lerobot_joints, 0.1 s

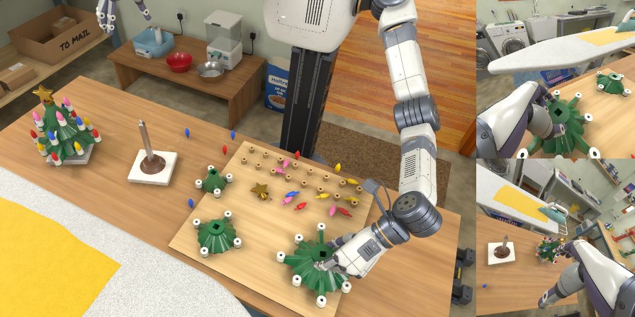R joints 100 79 -69 122 -106 98 -119, 461 -379 384, 0 0 -100, 92 -39 0, 96, tips 15 -12 123, 21 106 124, 4 106 125, -13 107 122, -28 104 102. L joints 49 31 -21 49 76 -66 -12, 704 306 94, -10 -53 -84, -98 18 0, 29, tips 14 -16 124, 14 -76 125, 6 -44 67, -9 -40 59, -21 -40 53. Torso joints 720. Base. Camera 1127 301 843, -59 -31 -74, -46 89 0
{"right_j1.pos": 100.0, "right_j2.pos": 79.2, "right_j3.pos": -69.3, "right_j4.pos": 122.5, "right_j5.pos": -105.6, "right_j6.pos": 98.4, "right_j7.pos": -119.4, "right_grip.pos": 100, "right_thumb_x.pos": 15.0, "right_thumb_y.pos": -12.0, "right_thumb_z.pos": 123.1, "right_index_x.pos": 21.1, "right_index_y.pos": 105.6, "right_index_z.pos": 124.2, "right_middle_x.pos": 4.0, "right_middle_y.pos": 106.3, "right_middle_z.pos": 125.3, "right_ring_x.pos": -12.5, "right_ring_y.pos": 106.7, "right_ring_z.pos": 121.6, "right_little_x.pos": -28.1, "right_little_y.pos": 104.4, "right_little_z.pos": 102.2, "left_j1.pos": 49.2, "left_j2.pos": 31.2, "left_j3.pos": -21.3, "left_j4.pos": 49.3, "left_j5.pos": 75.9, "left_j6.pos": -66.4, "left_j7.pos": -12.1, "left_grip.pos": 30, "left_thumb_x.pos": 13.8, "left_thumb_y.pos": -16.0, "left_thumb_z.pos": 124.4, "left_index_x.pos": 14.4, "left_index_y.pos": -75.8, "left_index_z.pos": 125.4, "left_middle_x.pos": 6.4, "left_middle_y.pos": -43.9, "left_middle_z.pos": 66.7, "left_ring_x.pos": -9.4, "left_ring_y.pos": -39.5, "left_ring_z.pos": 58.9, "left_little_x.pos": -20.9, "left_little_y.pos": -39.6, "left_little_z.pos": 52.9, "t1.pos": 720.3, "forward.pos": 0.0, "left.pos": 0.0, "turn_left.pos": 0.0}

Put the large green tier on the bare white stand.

{"right_j1.pos": 99.9, "right_j2.pos": 79.3, "right_j3.pos": -69.3, "right_j4.pos": 122.5, "right_j5.pos": -105.6, "right_j6.pos": 98.3, "right_j7.pos": -119.5, "right_grip.pos": 100, "right_thumb_x.pos": 14.9, "right_thumb_y.pos": -12.0, "right_thumb_z.pos": 123.1, "right_index_x.pos": 21.1, "right_index_y.pos": 105.6, "right_index_z.pos": 124.3, "right_middle_x.pos": 3.9, "right_middle_y.pos": 106.3, "right_middle_z.pos": 125.3, "right_ring_x.pos": -12.6, "right_ring_y.pos": 106.7, "right_ring_z.pos": 121.6, "right_little_x.pos": -28.1, "right_little_y.pos": 104.3, "right_little_z.pos": 102.2, "left_j1.pos": 46.9, "left_j2.pos": 31.4, "left_j3.pos": -22.8, "left_j4.pos": 63.1, "left_j5.pos": 71.9, "left_j6.pos": -66.7, "left_j7.pos": 1.4, "left_grip.pos": 15, "left_thumb_x.pos": 17.2, "left_thumb_y.pos": -46.1, "left_thumb_z.pos": 117.2, "left_index_x.pos": 18.3, "left_index_y.pos": -47.3, "left_index_z.pos": 118.0, "left_middle_x.pos": 6.4, "left_middle_y.pos": -43.9, "left_middle_z.pos": 64.5, "left_ring_x.pos": -9.5, "left_ring_y.pos": -39.7, "left_ring_z.pos": 58.3, "left_little_x.pos": -20.9, "left_little_y.pos": -40.4, "left_little_z.pos": 51.6, "t1.pos": 720.4, "forward.pos": 0.0, "left.pos": -0.1, "turn_left.pos": 0.0}
